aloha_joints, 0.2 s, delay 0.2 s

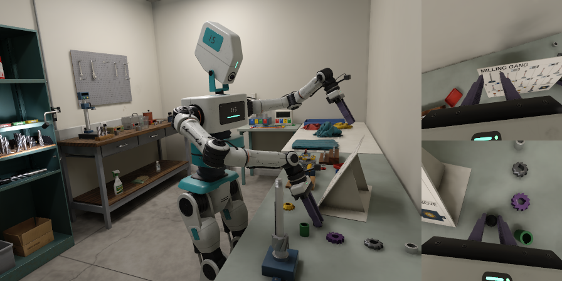R joints 69 24 -92 85 -130 64 59, 581 -78 798, 42 8 -91, 19 -98 0, 33. L joints 91 60 -64 95 -106 95 38, 570 381 1120, 47 7 -88, 14 -99 0, 48. Torso joints 377. Base. Camera 938 -1065 1325, -65 73 -19, 75 65 -7
[1.591, 1.054, -1.122, 1.654, -1.852, 1.657, 0.663, 0.37, 1.211, 0.421, -1.597, 1.476, -2.263, 1.118, 1.022, 0.26, 0.377, 0.000, 0.000, 0.000]

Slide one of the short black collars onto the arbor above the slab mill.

[1.591, 1.054, -1.122, 1.655, -1.852, 1.657, 0.664, 0.37, 1.266, 0.464, -1.565, 1.551, -2.210, 1.180, 1.000, 0.00, 0.377, 0.000, 0.000, 0.000]
